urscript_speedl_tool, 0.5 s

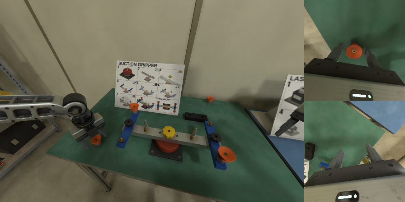R 434 280 163, 1 100 0, 49 0 -87, 68. L -251 420 256, 0 100 0, 65 0 76, 68. Base. Head 5 38. Camera 453, 0 61 79, 100 0 0

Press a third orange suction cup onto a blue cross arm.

speedl(in_tool([0.000, 0.000, 0.000, 0.00, 0.00, 0.00]), a=5) # right
rq_move(97) # right
speedl(in_tool([0.000, 0.000, 0.001, 0.00, 0.00, 0.00]), a=5) # left
rq_move(183) # left
set_base([0.000, 0.000, 0.000])
set_head([0.00, 0.00])
